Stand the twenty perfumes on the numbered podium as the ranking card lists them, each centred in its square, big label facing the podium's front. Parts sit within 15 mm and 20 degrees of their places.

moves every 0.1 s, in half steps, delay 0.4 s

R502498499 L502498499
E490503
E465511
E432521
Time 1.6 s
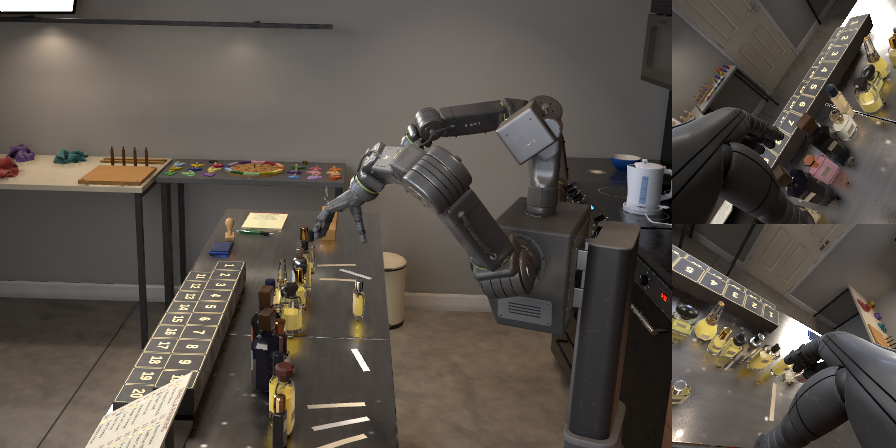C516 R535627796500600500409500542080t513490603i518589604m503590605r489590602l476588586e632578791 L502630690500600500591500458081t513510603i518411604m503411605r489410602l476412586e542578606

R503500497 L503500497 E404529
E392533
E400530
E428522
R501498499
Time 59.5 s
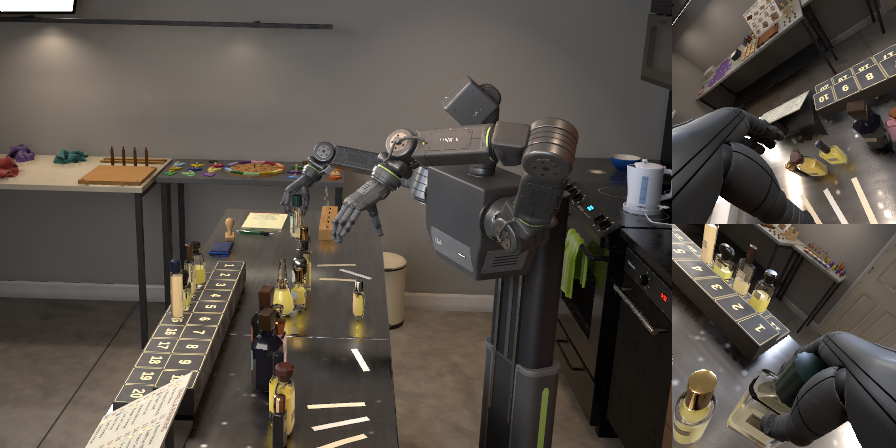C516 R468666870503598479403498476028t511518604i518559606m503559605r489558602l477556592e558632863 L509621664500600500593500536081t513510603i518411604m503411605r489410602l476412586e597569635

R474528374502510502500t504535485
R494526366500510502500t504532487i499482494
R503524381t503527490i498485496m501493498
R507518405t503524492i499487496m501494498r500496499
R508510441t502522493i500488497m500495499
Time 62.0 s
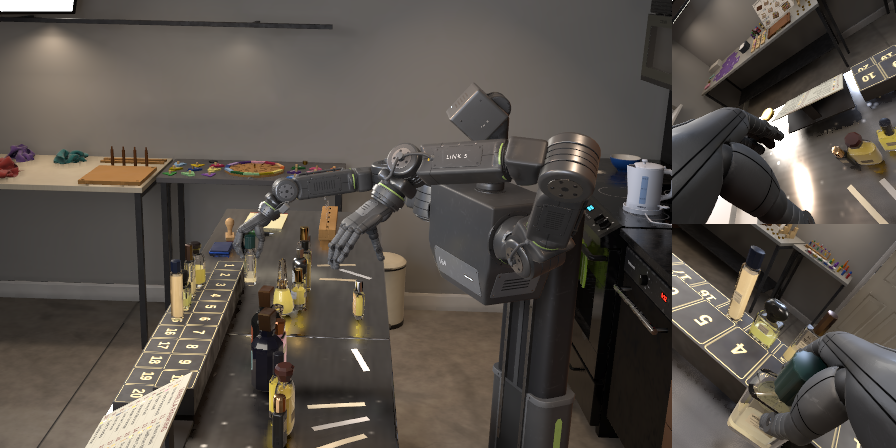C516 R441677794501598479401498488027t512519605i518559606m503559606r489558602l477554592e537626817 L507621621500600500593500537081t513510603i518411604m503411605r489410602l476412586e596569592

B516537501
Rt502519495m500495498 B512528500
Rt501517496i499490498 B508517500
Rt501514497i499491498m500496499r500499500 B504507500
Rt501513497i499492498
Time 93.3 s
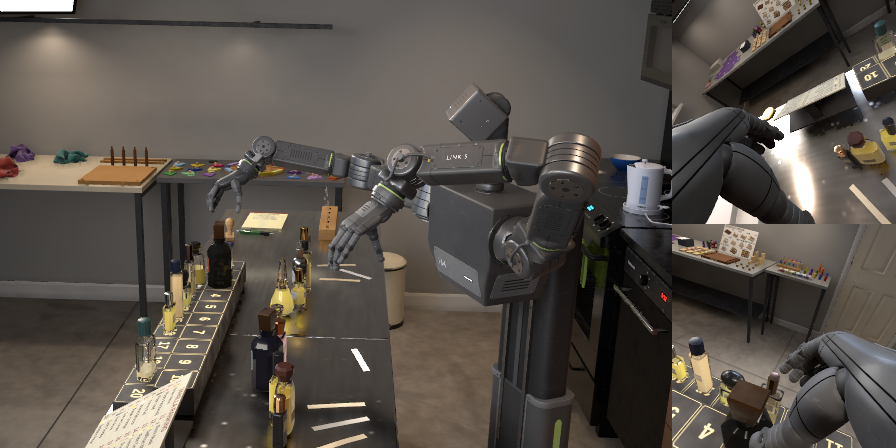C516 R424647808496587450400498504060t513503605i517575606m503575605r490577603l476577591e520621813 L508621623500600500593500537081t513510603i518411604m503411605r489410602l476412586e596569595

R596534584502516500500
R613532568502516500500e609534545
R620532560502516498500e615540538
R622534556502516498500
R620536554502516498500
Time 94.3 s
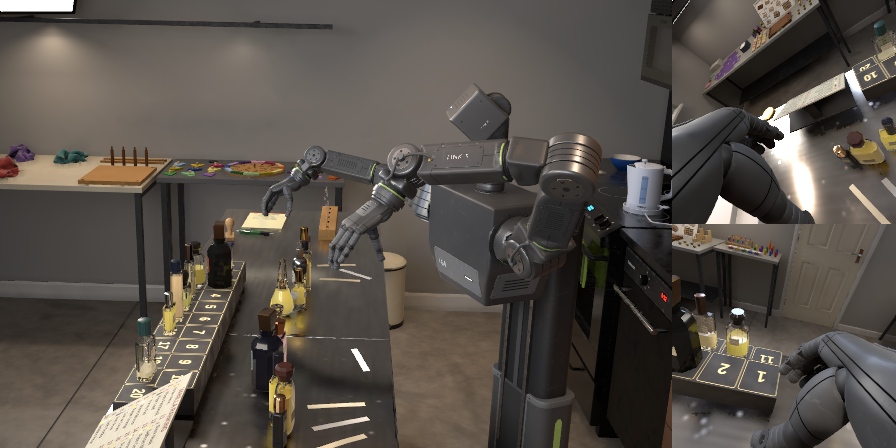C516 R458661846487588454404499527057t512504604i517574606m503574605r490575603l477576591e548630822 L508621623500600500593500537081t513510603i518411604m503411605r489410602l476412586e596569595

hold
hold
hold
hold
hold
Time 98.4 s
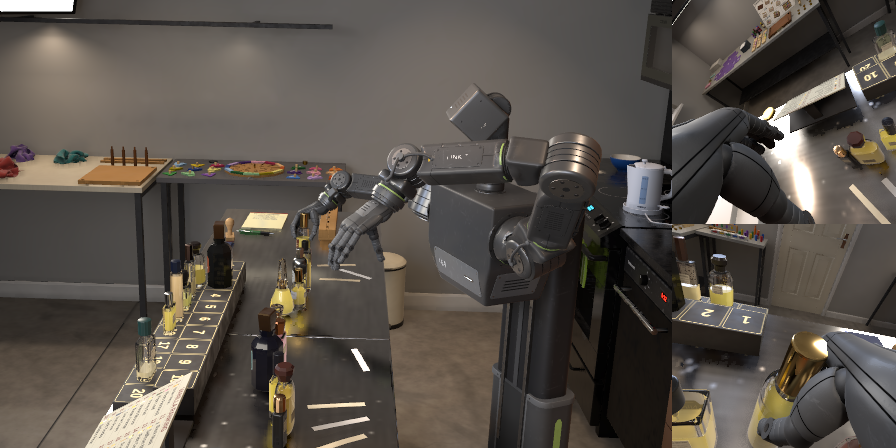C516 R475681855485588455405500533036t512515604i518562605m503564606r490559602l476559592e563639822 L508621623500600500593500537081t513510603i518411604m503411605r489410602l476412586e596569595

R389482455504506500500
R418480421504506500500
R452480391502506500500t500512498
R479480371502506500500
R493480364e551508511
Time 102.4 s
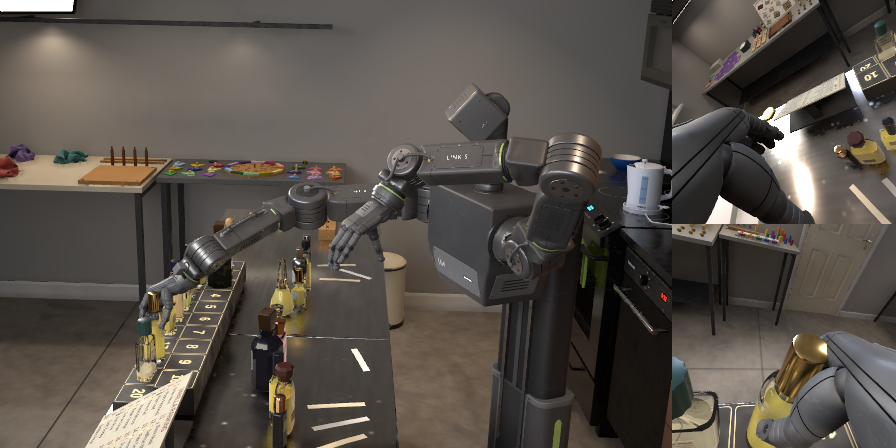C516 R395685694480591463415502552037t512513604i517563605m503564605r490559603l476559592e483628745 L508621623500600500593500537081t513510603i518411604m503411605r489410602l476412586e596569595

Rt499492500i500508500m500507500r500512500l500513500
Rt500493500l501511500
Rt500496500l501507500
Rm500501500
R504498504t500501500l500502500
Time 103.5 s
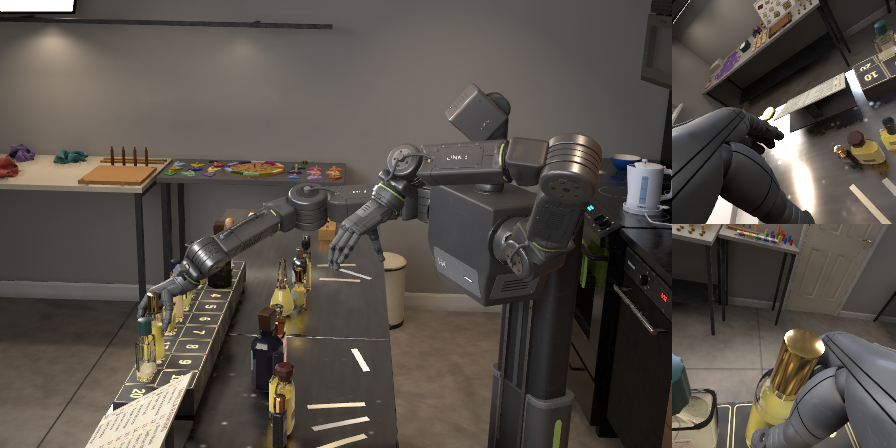C516 R395686695480591463415502552054t512506605i517572605m503573605r490573603l477575592e483628745 L508621623500600500593500537081t513510603i518411604m503411605r489410602l476412586e596569595

R504444502e498466504
R504408502
R506388500t500502500i500497500m500497500r500498500l500498500
R516378501t500504500i500495500m500495500r500496500l500496500
R532384500502498500500t500504500m500495500r500496500l500496500
R564420500506490500500t500504500r500497500l500497500e509446549
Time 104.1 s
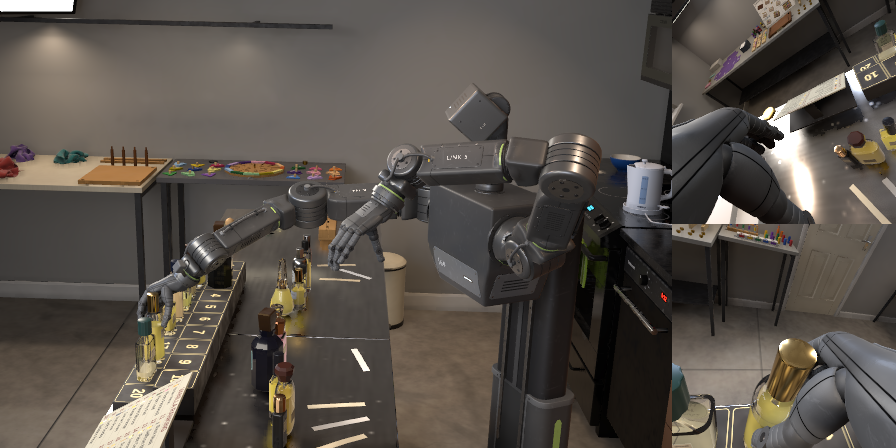C516 R395682695479591463415502552054t512506605i517573605m503573605r490573603l477575592e483626746 L508621623500600500593500537081t513510603i518411604m503411605r489410602l476412586e596569595

R594464500508482499500t501513498i500493499m500496499e513458567
R614504500510476497500t500501500i500499500m500499500
R622524502512474497500t500498500
R624536500514472497500
R624540500514472497500e516498555
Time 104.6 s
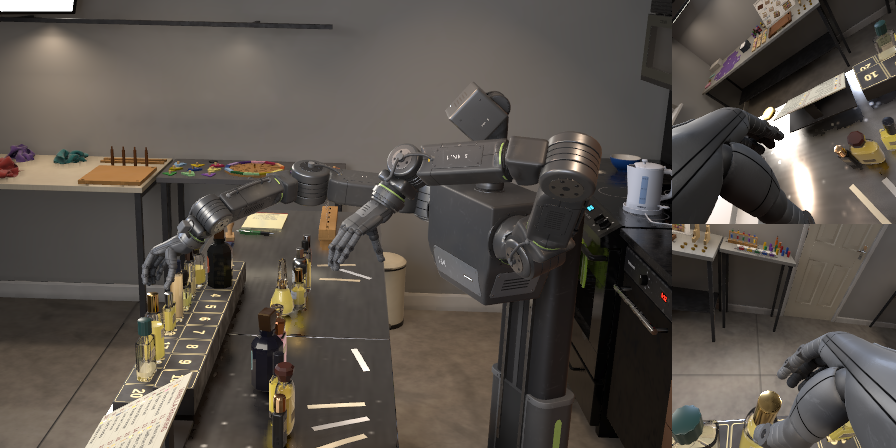C516 R400659695480591464414501551045t513510605i517568605m503568606r490569603l477570592e483613753 L508621623500600500593500537081t513510603i518411604m503411605r489410602l476412586e596568595

R624542498514472495500e513500543
R624540498512472495500e513500537
R624540498512472495500e510504531
R624540498512470495500e508508524
R624540500514472495500e505506518
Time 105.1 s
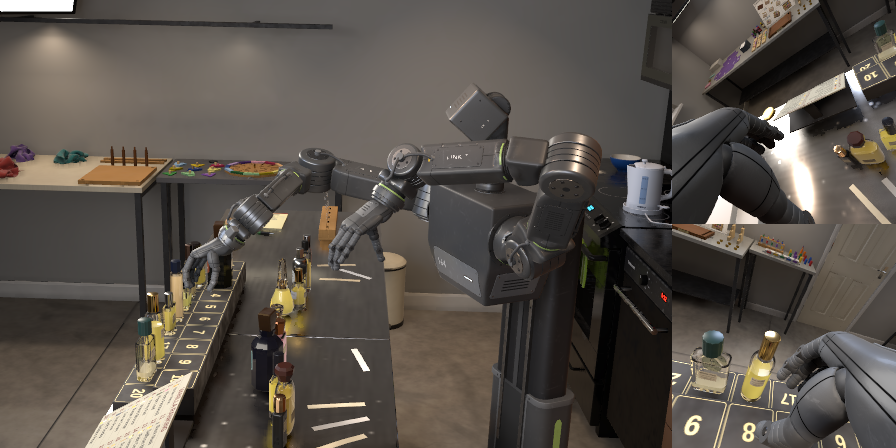C516 R425663695486594469406497534042t513512604i517567605m503567605r490568603l477569592e487610768 L508621623500600500593500537081t513510603i518411604m503411605r489410602l476412586e596569595

R622540500512474497500e503508510
R606534499510480497500e500506502
R584528498
R552516498
R526508500502496498500
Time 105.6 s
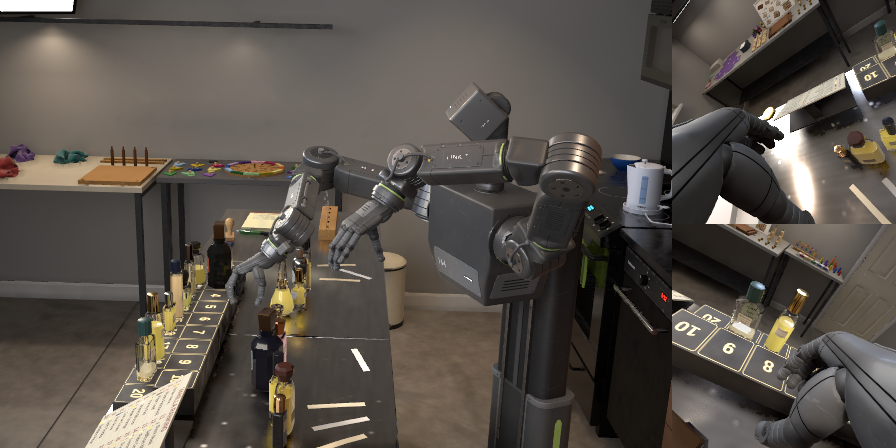C516 R451671695494597475401497514042t513512604i517567605m503567605r490568603l477569592e489611775 L508621623500600500593500537081t513510603i518411604m503411605r489410602l476412586e596569595

hold
hold
hold
hold
hold
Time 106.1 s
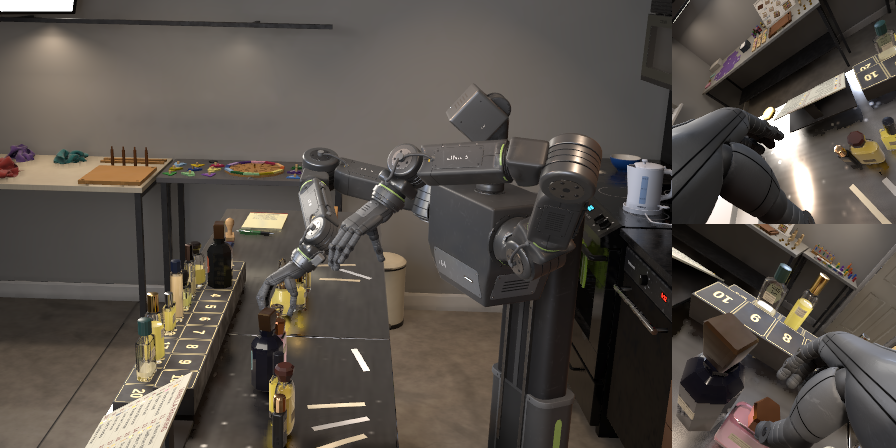C516 R466677694497598479400498505042t513512604i517567605m503567605r490568603l477569592e489612775 L508621623500600500593500537081t513510603i518411604m503411605r489410602l476412586e596569595

hold
R502500500
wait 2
R502524500
R502550500
R502570500
R500572502e491538481
R502562502e493532484
R502550502t500503500i500497500m500497500r500497500l500499500e493524486 Le498498500
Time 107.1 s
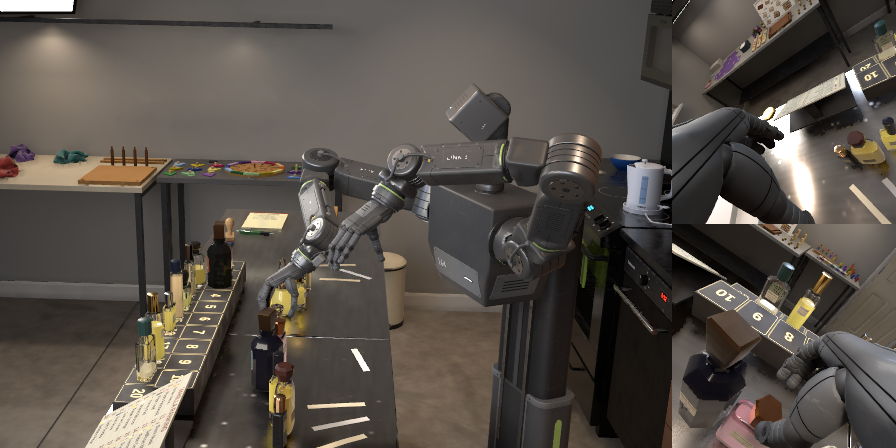C516 R467678694497598480400498504042t513512604i517567605m503567605r490568603l477569592e489612775 L508621623500600500593500537081t513510603i518411604m503411605r489410602l476412586e596569595

R504536502t500508500i500492500m500491500r500491500l500493500
R502524502t500512500i500488500m500488500r500488500l500489500
Rt500503500i500497500m500499500r500493499l500493500
R502506500t501515496i500493498m500496498r500494499l500494500
Rt504533486i500483494m501491496r500496500l500495500
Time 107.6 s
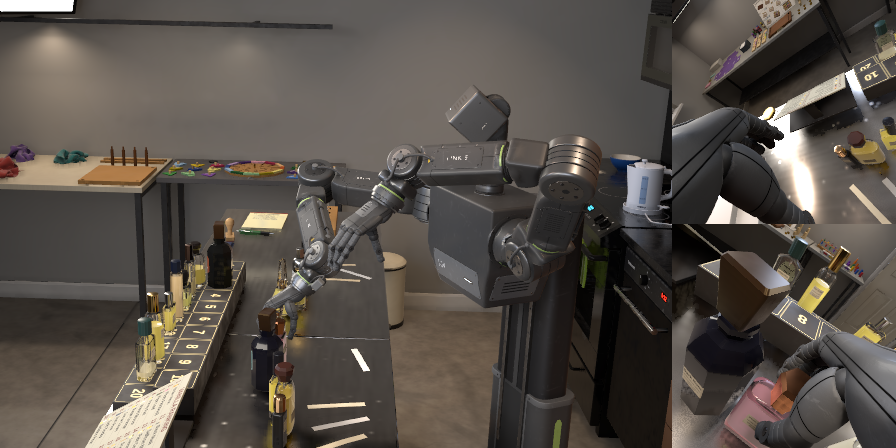C516 R467692694498598480400498504041t513512604i517566605m503566605r490567603l477569592e487620772 L508621623500600500593500537081t513510603i518411604m503411605r489410602l476412586e596570595

Rt507546471i499473488m501485494
Rt507545469i499471486m501485494r500491497
R502496502t507545468i498469485m500483493r501489496l500498500
R502484502t506544469
R502470502t505543471i499470486m500485494r501491497
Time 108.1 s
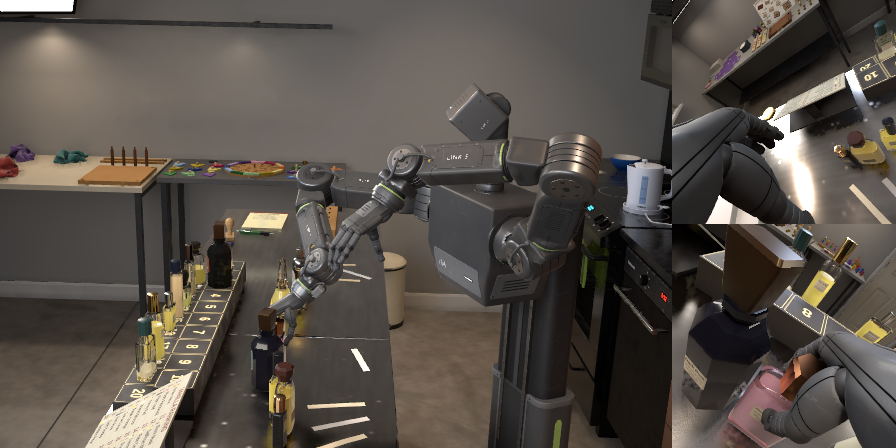C516 R467695694497598480400498504021t513524603i517557605m503557604r490556602l477557592e487622771 L508621623500600500593500537081t513510603i518411604m503411605r489410602l476412586e596569595

R502448500t503540475i500474489m501487495r500494498
R502434500t501535481i500477492m502490497r500496499e507466508
R502444500t499531485i502480493m502491497e505468510
Rt498527488i503481494m501492497
Rt497524490i502483495m501493497
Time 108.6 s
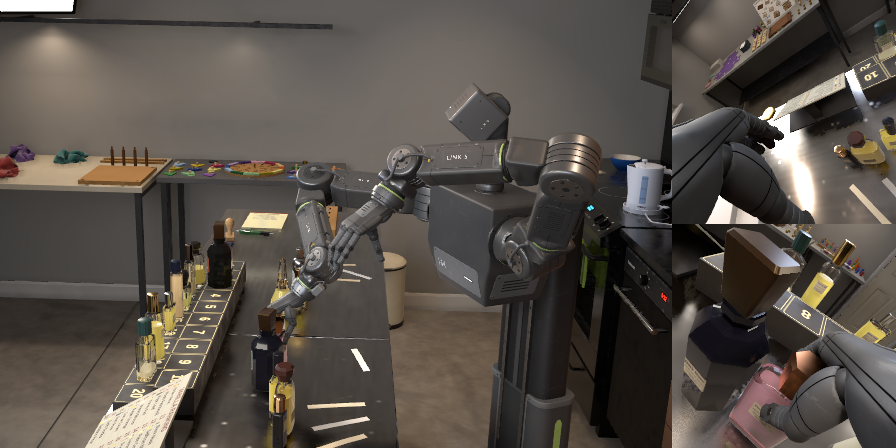C516 R467694694497598480400498504018t516525603i516558605m502555604r490553602l477554592e487621772 L508621623500600500593500537081t513510603i518411604m503411605r489410602l476412586e596569595

R502498502t496522492i500485496m500493498r501496499
Rt497521493m501494498
R502494504
R493480520t499522492i499488496m500495498
R483462539t500522493i499490497
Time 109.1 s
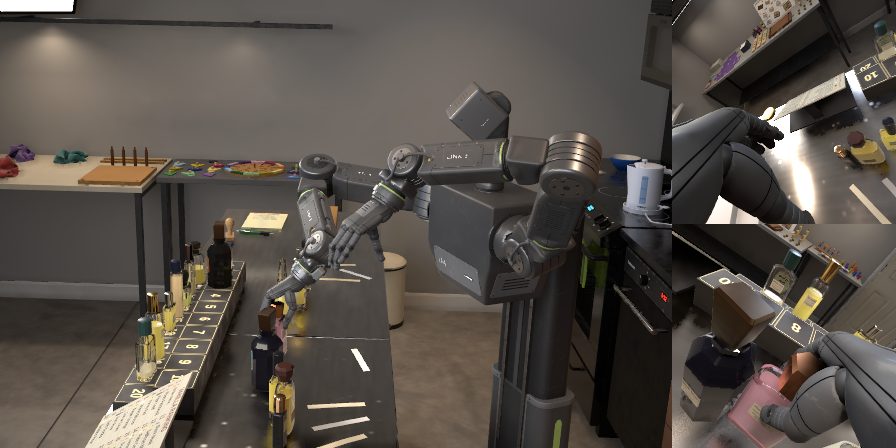C516 R467685694497598480400498504020t515524604i518557605m503556605r489553602l477553592e488616774 L508621623500600500593500537081t513510603i518411604m503411605r489410602l476412586e596568595

R470440564t500523492i499489497
R464426583t501527490i499487496m501494498r500495498
R458418593498498500500t501527489i500486495
R457420597498496500500e568490590
R453432601500496502500e570498583
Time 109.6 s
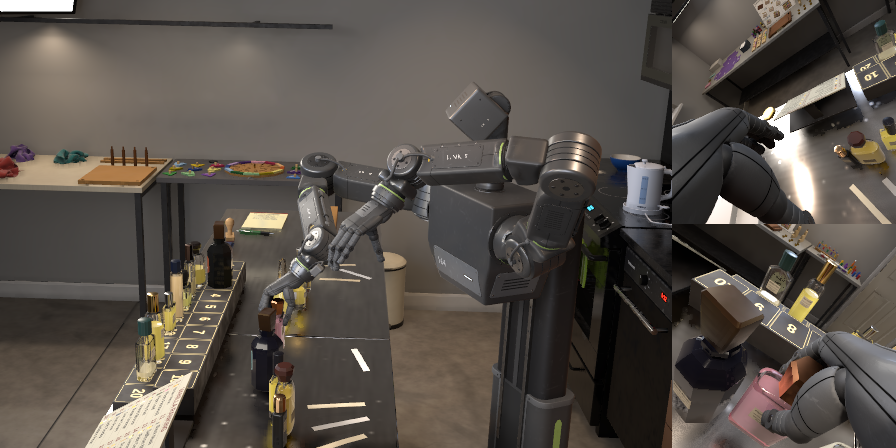C516 R465682697497598480400498504021t512522604i518556605m503555605r490554603l477553592e489615777 L508621623500600500593500537081t513510603i518411604m503411605r489410602l476412586e596568595

R451452606500496502500
R447474612500496502500
R446492618500496500500
R446500622500496500500
R450504624500496500500
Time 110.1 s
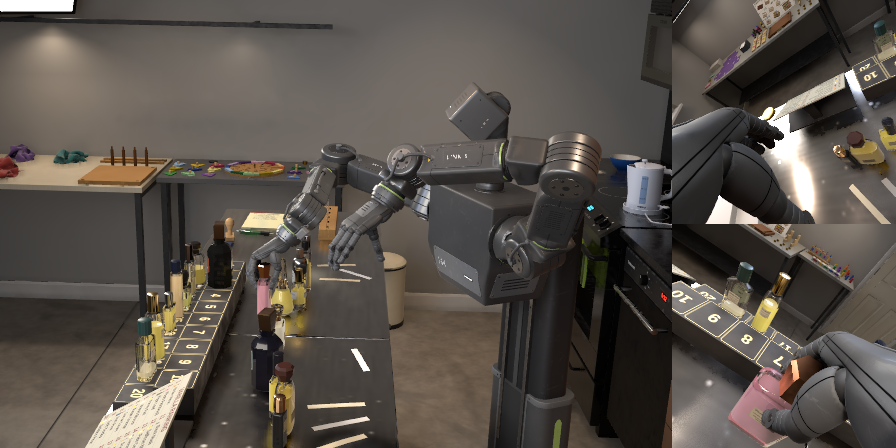C516 R456667716498598479400498502020t512523604i518556605m504556605r490555602l477553592e503612797 L508621623500600500593500537081t513510603i518411604m503411605r489410602l476412586e596569595

R460504625500496502500
R473504626500496502500
R487504629500496502500
R497504631500496502500
R505504632502496502500
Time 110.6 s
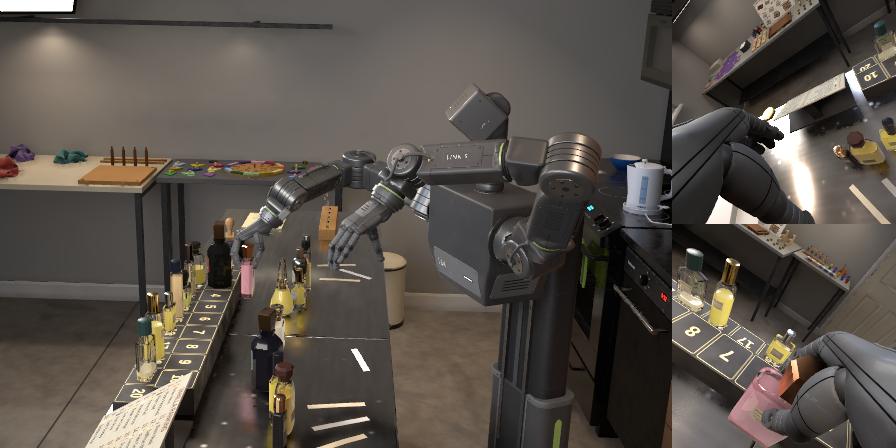C516 R444664741499598478400498499020t512523604i518556605m504556605r490555602l477553592e517619810 L508621623500600500593500537081t513510603i518411604m503411605r489410602l476412586e596569595

R507502632502496502500t502526490e558534520
R507504632502494500500e547534515
R507504630500494500500
R507504630
R505502630500496502500
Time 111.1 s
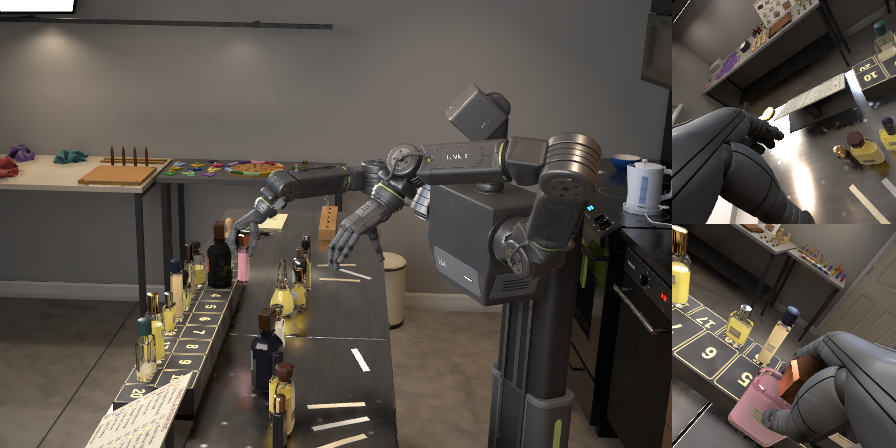C516 R440666770498597477400497496020t512523604i518556605m504556605r490555602l477553592e530626818 L508621623500600500593500537081t513510603i518411604m503411605r489410602l476412586e596569595

R493502627500496502500
R474504618500496500500
R438506592502496500500
R410508562502496500500
R406518532504498502500
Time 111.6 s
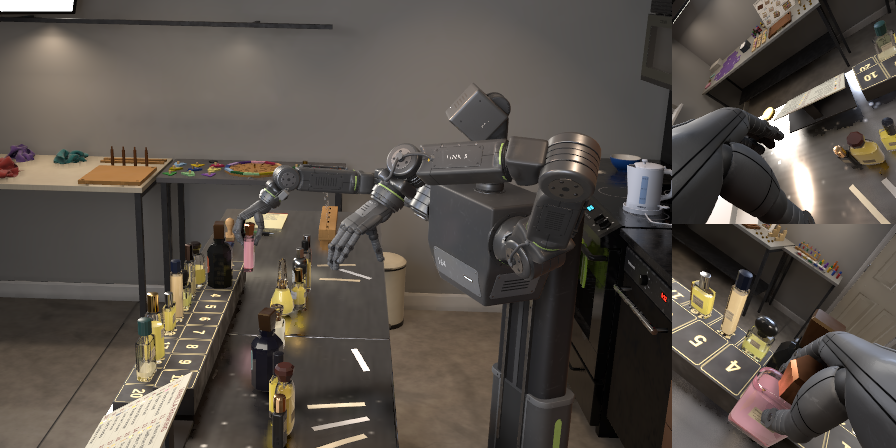C516 R441667798499597477400497493020t513523604i518556605m504556605r490554602l477553592e538632820 L507621623500600500593500537081t513510603i518411604m503411605r489410602l476412586e596569595

R423532511
R454542501
R480546497
R496538498t502525491i499487496r501494498
R502528498t502519494i499490497m500495498r501496498
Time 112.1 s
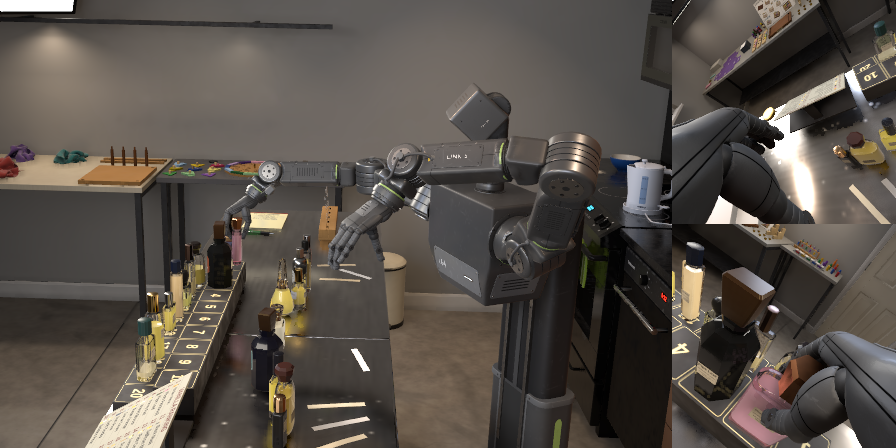C516 R428670817500597476401498489020t513523604i518556605m504556605r490554602l477553592e523623814 L507621623500600500593500537081t513510603i518411604m503411605r489410602l476412586e596569595

R504516498t500507498i500496499m500498499r500499500
Rt499500500i501500500m500501500r499501500l500501500
R504502496500500500500t499499500i500501500m500502500r499502500l500502500
Rt499499500i500502500m500502500r500502500l500503500
Rt500498500i500502500m500503500r500503500l500503500
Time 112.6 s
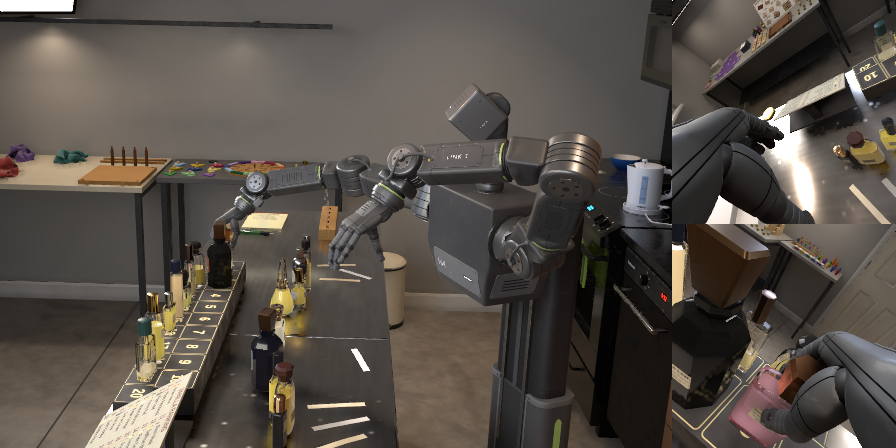C516 R422679818499597477401497489020t514522604i518556605m504555605r490554602l477553592e513623808 L508621623500600500593500537081t513510603i518411604m503411605r489410602l476412586e596569595

Rt500494500i500505500m500505500r500507500l500507500
Rt500492500i500508500m500507500r500510500l500512500
Ri499506500r500507500
Rt500497500i499502500
R504496498
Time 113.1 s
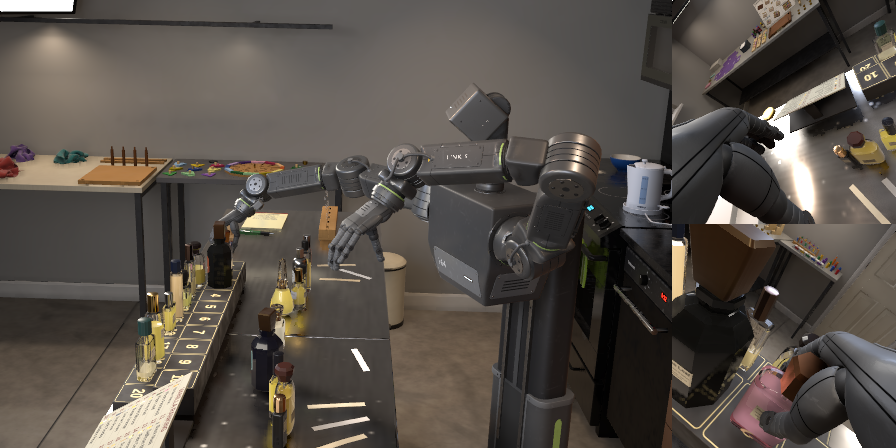C516 R421680818499597477401497490026t513520604i518559605m504558605r489557602l477556592e513623808 L508621623500600500593500537081t513510603i518411604m503411605r489410602l476412586e596569595

R504496498
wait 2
R504468498t500498500i500503500m500503500r500503500l500502500
R504436498t500496500i500505500m500505500r500505500l500504500
R504398498
R510382503
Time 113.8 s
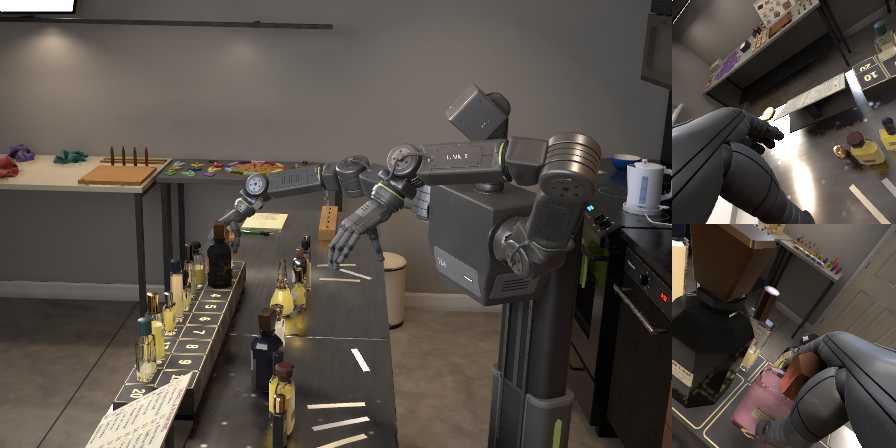C516 R421680817499597477401497489040t513512604i517565605m504565605r489566602l476568592e513623808 L508621623500600500593500537081t513510603i518411604m503411605r489410602l476412586e596569595

R526392526
R547422549500498500500
R576468561500496500500
R602506557502494500500
R623530540502494498500
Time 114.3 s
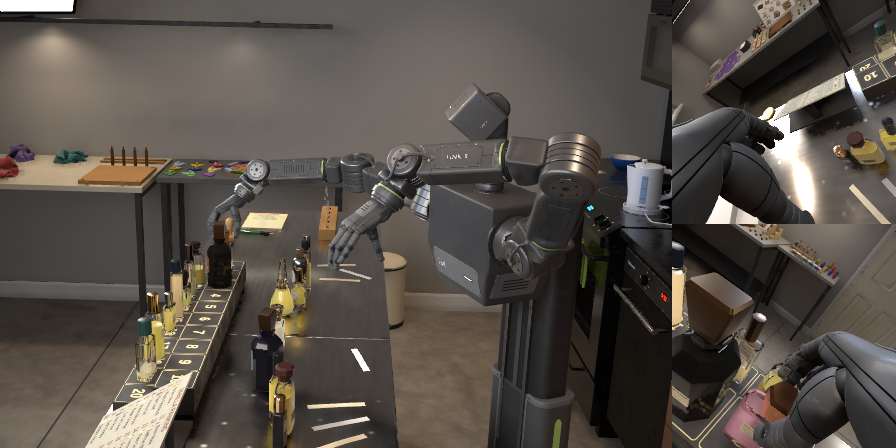C516 R422666817499597477401497489048t513509604i517570605m504570605r489571602l476572592e516620810 L508621623500600500593500537081t513510603i518411604m503411605r489410602l476412586e596569595

R632538521502494498500
R637538509502494498500
R637538503500494500500e628556521
R636538501500492500500e631532513
R634538501500494498500e627520505
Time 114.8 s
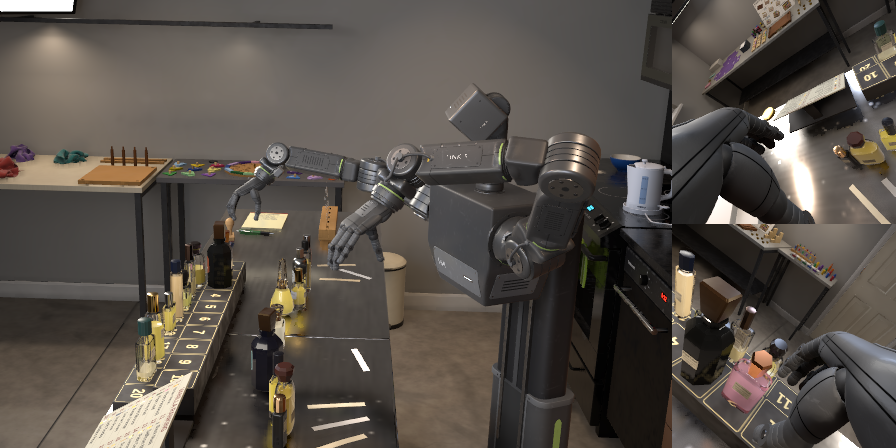C516 R438660828500598478401497487049t513509604i517570605m504570605r489571602l476572592e530626818 L507621623500600500593500537081t513510603i518411604m503411605r489410602l476412586e596569595

R618532502500494498500
R594526502e586508494
R556514498
R526506498
hold
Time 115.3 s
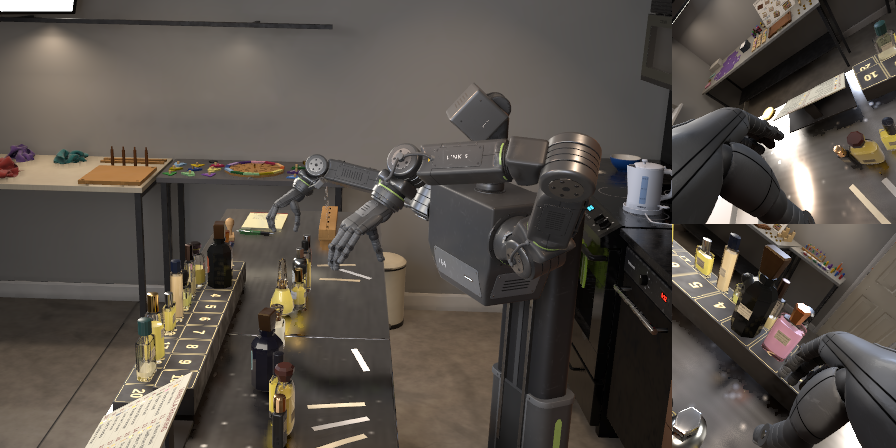C516 R466668830501598479402497483049t513509604i517570605m504570605r489571602l476572592e558638822 L508621623500600500593500537081t513510603i518411604m503411605r489410602l476412586e596569595

hold
hold
R504498498
hold
R504510498
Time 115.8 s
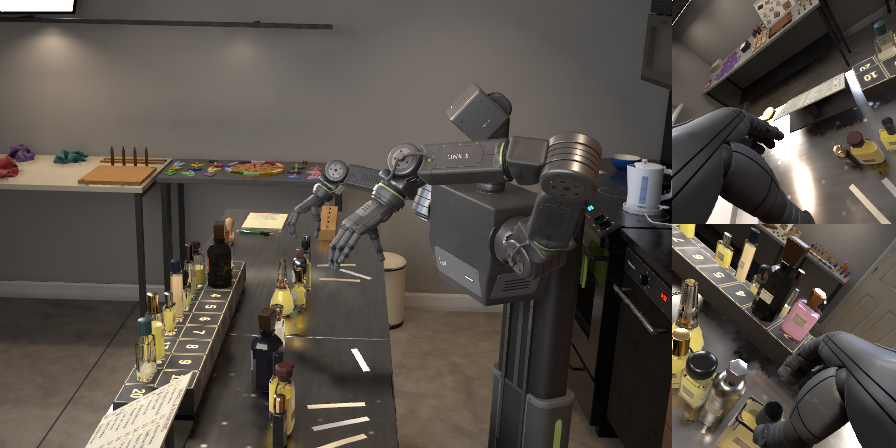C516 R478672831502598479402498481049t513509604i517570605m504570605r489571602l476572592e569639821 L508621623500600500593500537081t513510603i518411604m503411605r489410602l476412586e596569595

R502532500
R500552500
R500562500
R502560498
R504550498
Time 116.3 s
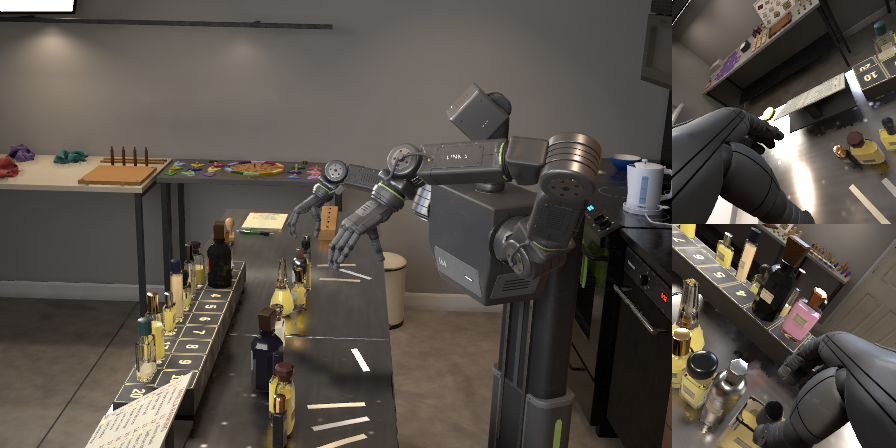C516 R478672831502598479402498481049t513509604i517570605m504570605r489571602l476572592e569639821 L508621623500600500593500537081t513510603i518411604m503411605r489410602l476412586e596569595

R504536498t500507500i500495500m500495500r500494500l501496500
R504524500t500512500i500489500m500489500r500489500l501490500
R502516500t500512500i500488500m500488500r500488500l500490499
Rt500506499i500497499m500499500r500495500l500495499
R502502498t502524492i500488497m500495498r500496500l500496500
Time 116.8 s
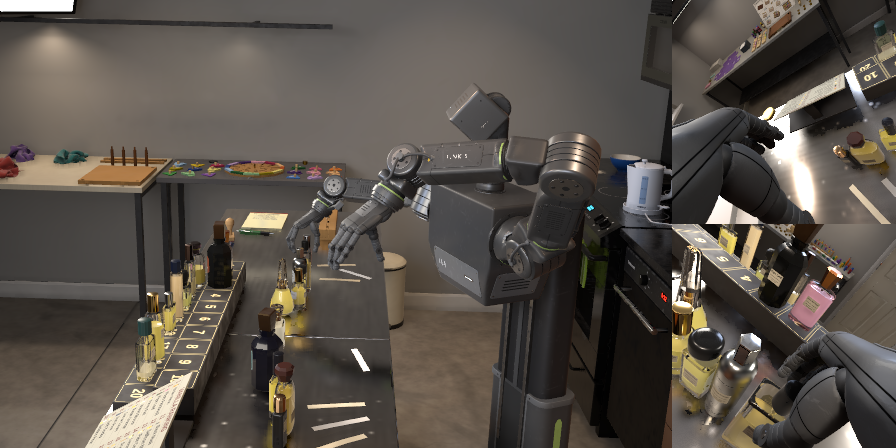C516 R478684831502598479402498481049t513509604i517570605m504570605r489571602l476572592e569642821 L508621623500600500593500537081t513510603i518411604m503411605r489410602l476412586e596569595

Rt505542479i499478492m500490496r500498500
Rt507548469i499470488m500485495r501491497
Rt507546470r501489497
R502492498t507546469i500468487m500483494r501490497l500497500
R502478498t505543473i499470488m500485494r501491498
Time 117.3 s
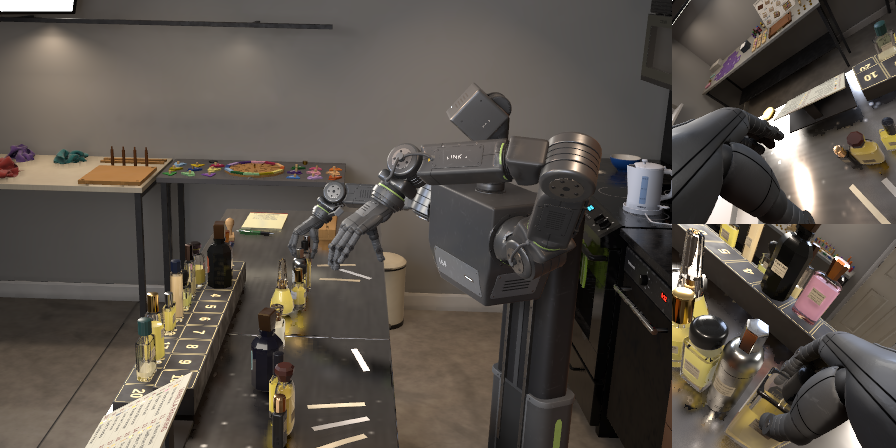C516 R478688831502598479402498481028t513520604i518561605m504561605r489560602l477561592e569642821 L508621623500600500593500537081t513510603i518411604m503411605r489410602l476412586e596569595

R502458498t503539479i500475492m501487496r500493498
R504436498t500533485i502479494m502490497r500495499
R504434498t498527490i502482496m501492498r500496499
R504454498t497522492i500485496m500494498
Rt497518494i500488497m500495498r501496499
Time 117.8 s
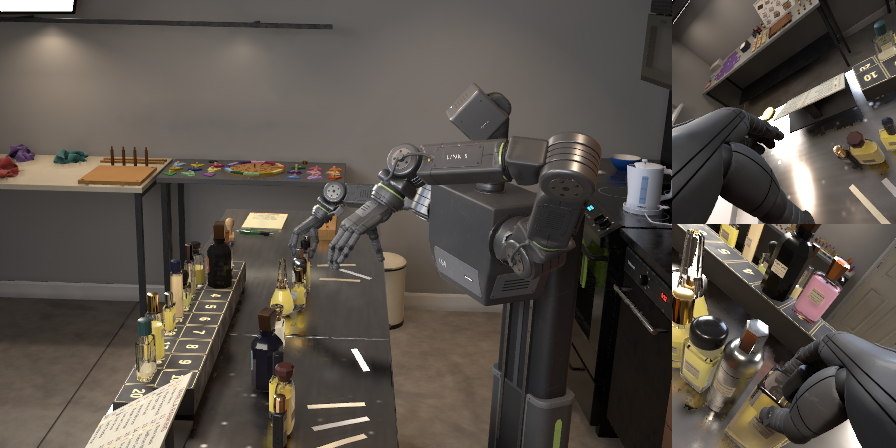C516 R478687831502598479402498481025t516523604i515561605m502559605r490557602l477557592e569642821 L508621623500600500593500537081t513510603i518411604m503411605r489410602l476412586e596569595

Rt498515496i500491498m500496499r501497499
R502496500t498517495i500490498
Rt500522493i500488497m500495498r500496499
Rt501525492i499487497m501494498
R502492498t502530488i499484495m501492497r500494498
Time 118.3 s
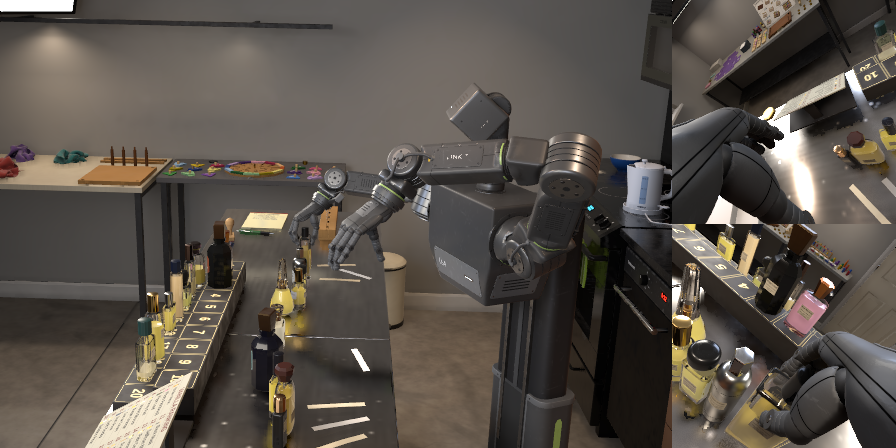C516 R478678831502598479402498481026t513520604i518560605m503559605r489558602l477556592e569639821 L508621623500600500593500537081t513510603i518411604m503411605r489410602l476412586e596569595

R498468498t503533487i499483495
R490438499t503533486i500481494m500490497l500499500
R474406500e469460510
R456394499t503532487i500482495m500491497e451444511
R423414495502502500500t502529489i500484496m500492498r500495499e424440509
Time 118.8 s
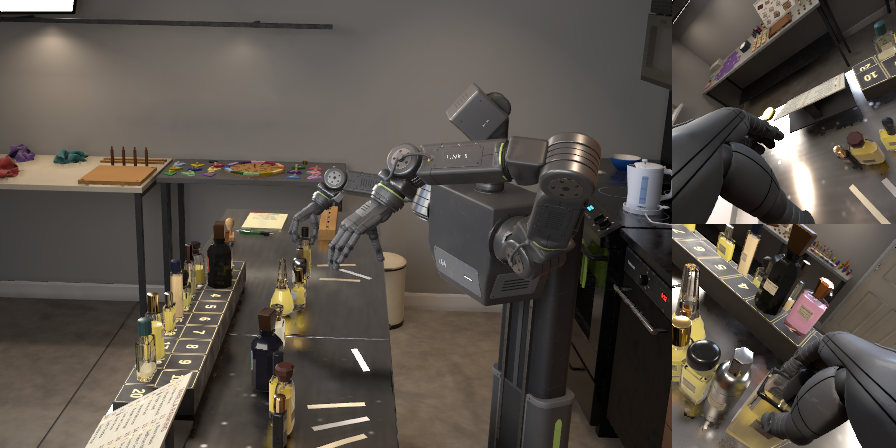C516 R478677831502598479402498481026t512520604i517560605m504559605r489558602l477556592e569639821 L508621623500600500593500537081t513510603i518411604m503411605r489410602l476412586e596569595

R397448485t502527491i500485496m500493498e402452503
R393476455500504500500t501525492i500486496r501496499
R408488422t501522493i499488497m500494498
R442492388500506502500t501520494
R473492368t501519495i499489498m500495499r500496499
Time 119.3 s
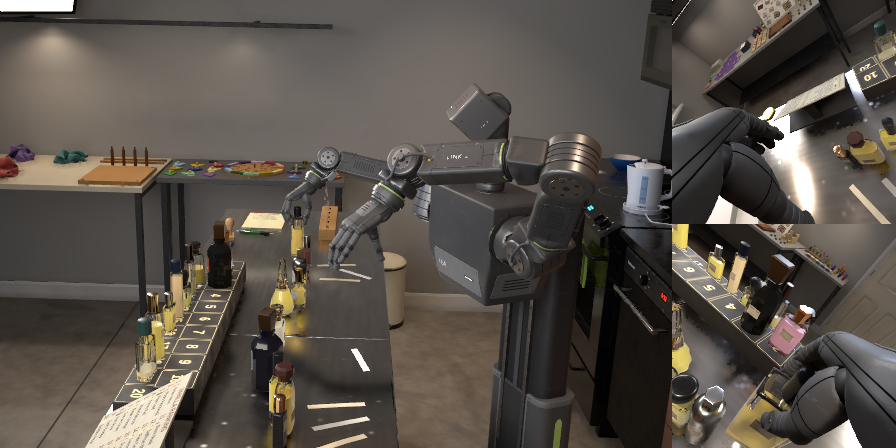C516 R471661831502598479402498482026t512520604i518560605m503559605r489558602l477555592e561631823 L508621623500600500593500537081t513510603i518411604m503411605r489410602l476412586e596569595

R494492360500506502500i500490498
R500494358t501519495
R500494358500504500500t501518495
R496494358500504500500t501516496i500491498r500497499e469496492
R494494358500504500500m501496499e457496493
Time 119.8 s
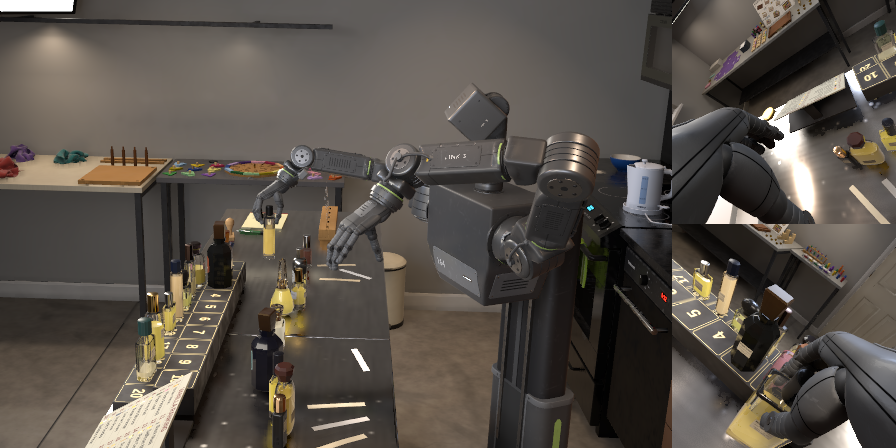C516 R452658814502598479401498485027t512520605i517560605m503559605r490558602l477555592e548626823 L507621623500600500593500537081t513510603i518411604m503411605r489410602l476412586e596569595

R490494360498504502500e443496488
R477492363498504502500e423494481
R459492368498504500500t501517496
R438492380500504500500
R418494389500504500500
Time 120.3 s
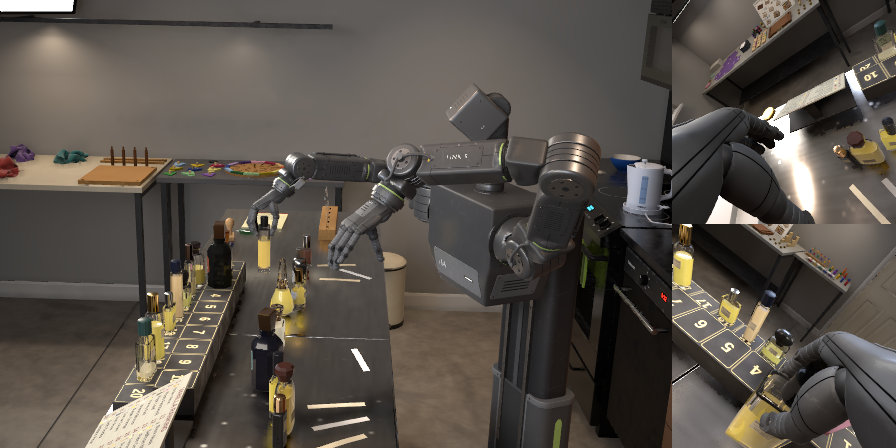C516 R451658784501598480401499488027t512520605i517560606m503559605r489558602l477555592e544624822 L507621623500600500593500537081t513510603i518411604m503411605r489410602l476412586e596569595

R409494398500504502500
R403492400500506502500
R403492402e394490411
R403492402500506502500e397490403
R401490405e407486394
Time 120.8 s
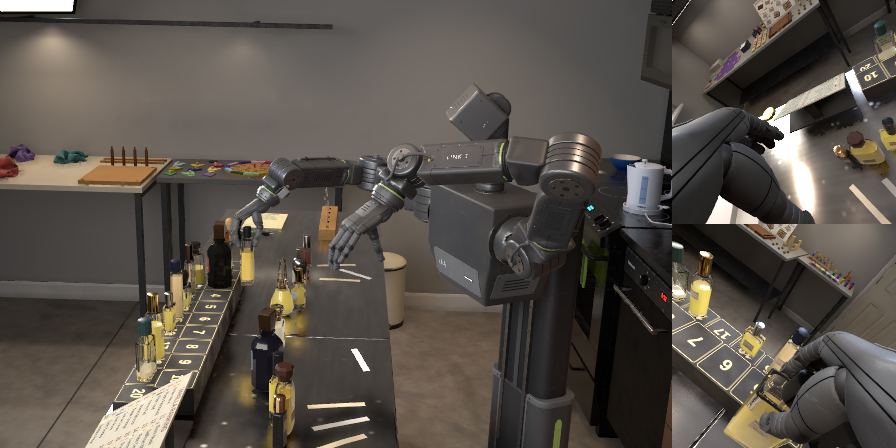C516 R441657757501598479400499491027t512520605i517560606m504559606r489558602l477555592e523623815 L508621623500600500593500537081t513510603i518411604m503411605r489410602l476412586e596569595

R401492405500504502500
R401496407500504502500t501516496i500492498
R406508410500504502500
R425546427500504502500
R446582448
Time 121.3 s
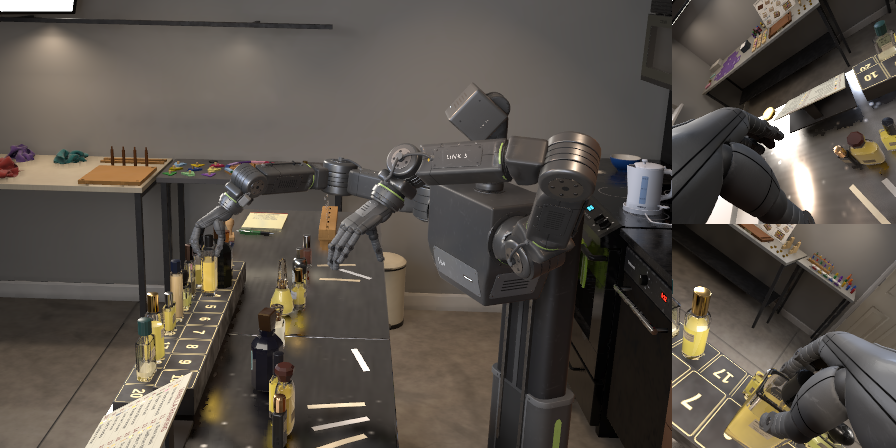C516 R419656736500598479400499494027t512520605i517560606m504559606r489558602l477555592e500621796 L508621623500600500593500537081t513510603i518411604m503411605r489410602l476412586e596569595

R466600468t501518495i500490498m500495498
R479594481
R487578491t502519495e492532464
R492560495t502519494
R494540496
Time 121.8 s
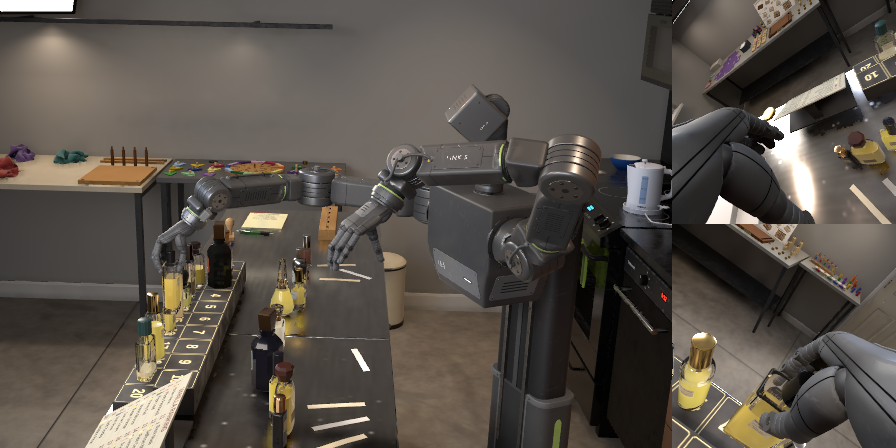C516 R400663718500598479400500497027t513520605i518560605m504559606r489558602l477555592e487623771 L507621623500600500593500537081t513510603i518411604m503411605r489410602l476412586e596569595

R498530496t501515496i500492498m500496498r500498500
R500516498t500505499i500497499m500499499r500499500
Rt500499500i500501500m500501500r500501500l500501500
Rt499499500i500501500l500502500
Rt499498500i500502500m500502500r500502500l500503500
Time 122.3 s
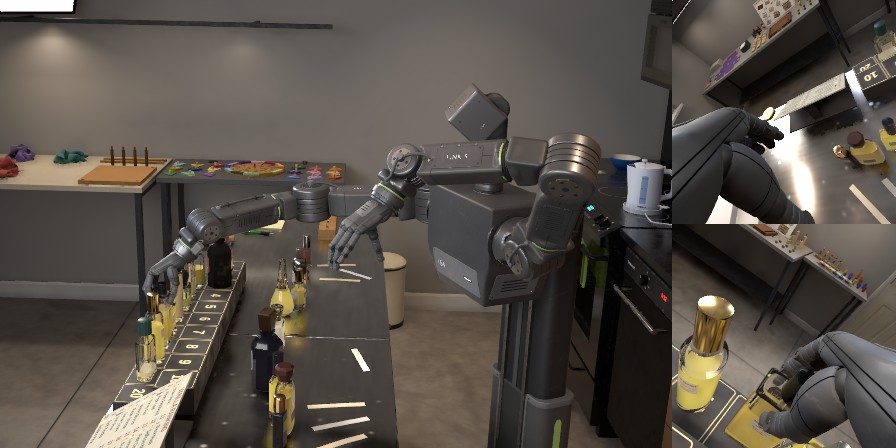C516 R396680714500598479400499497027t513520605i518560606m504559605r489558602l477555592e485630764 L508621623500600500593500537081t513510603i518411604m503411605r489410602l476412586e596569595

Rt499498500i500502500m500502500r500503500l500503500
Rt500493500i500505500m500505500r500506500l500507500
Rt500492500i500507500m500508500r500509500l500513500
R504498500i500505500m500505500
Rt500497500
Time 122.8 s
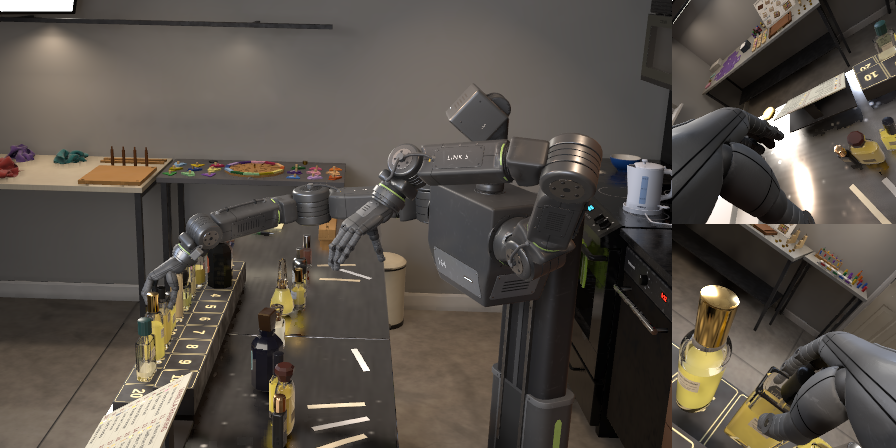C516 R396682714499598479400499497031t513518605i518562606m504561605r489560602l477557592e485632763 L508621623500600500593500537081t513510603i518411604m503411605r489410602l476412586e596569595

R504498502r500501500
R504500502
Rt500501500
hold
hold
